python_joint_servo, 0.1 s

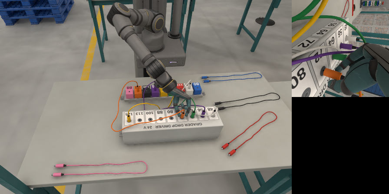R joints 52 63 67 99 -27 17 -100, 599 78 127, 67 -1 -75, -1 100 -2, 8, tips 12 25 105, 13 55 106, 6 36 58. Torso joints 582. Base. Camera 1088 -101 748, -69 4 -72, 7 100 -1
arm.servo_j([0.914, 1.101, 1.178, 1.726, -0.479, 0.299, -1.752])
arm.gripper.move(0.008)
arm.move_thumb(0.012, 0.025, 0.105)
arm.move_index(0.013, 0.055, 0.106)
arm.move_middle(0.006, 0.036, 0.058)
torso.move(0.582)
base.move(0.000, 0.000, 0.000)

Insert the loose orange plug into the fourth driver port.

arm.servo_j([0.917, 1.097, 1.179, 1.731, -0.478, 0.298, -1.750])
arm.gripper.move(0.009)
arm.move_index(0.013, 0.054, 0.106)
arm.move_middle(0.006, 0.036, 0.062)
